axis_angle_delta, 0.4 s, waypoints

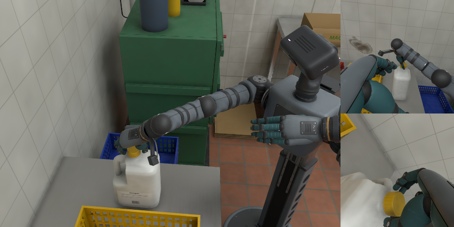R 600 -276 266, -27 -30 -91, 74 -67 0, 55, tips 15 12 125, 24 82 126, 7 82 125, -10 41 63, -21 39 58. L 343 61 472, -15 -73 -66, -87 41 -26, 96, tips 15 12 123, 21 -106 124, 4 -106 125, -13 -107 122, -28 -104 102. Camera 976 388 1073, -48 -59 -65, -77 64 -1

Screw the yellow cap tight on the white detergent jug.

right position: 0.1 0.1 0.0; rotation: -0.01 0.03 1.00 3.0; gripper: 5.4; thumb: 0.0 0.0 0.0; index: 0.0 0.0 0.0; middle: 0.0 0.1 0.0; ring: 0.0 0.0 0.2; little: 0.0 0.0 0.1
left rotation: 0.41 -0.82 -0.41 0.1
